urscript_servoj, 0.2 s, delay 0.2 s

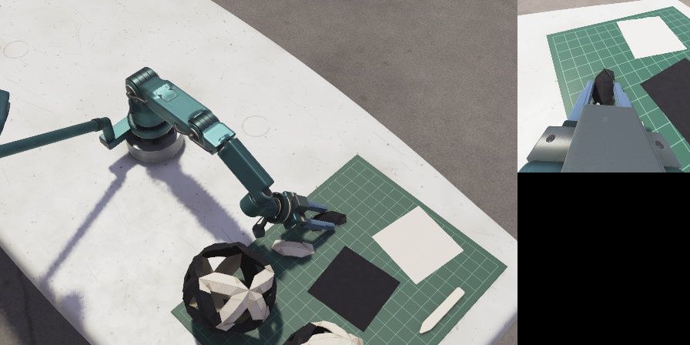R joints 4 74 36 55 59 -89, 484 107 740, 36 68 -64, 87 -50 -4, 38. Camera 917 -587 2027, -40 43 -81, 73 68 0
servoj([0.0666, 1.2937, 0.6309, 0.9599, 1.0256, -1.5453])
rq_move(134)

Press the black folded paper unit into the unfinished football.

servoj([0.0655, 1.2082, 0.6657, 0.9356, 1.0547, -1.4970])
rq_move(135)
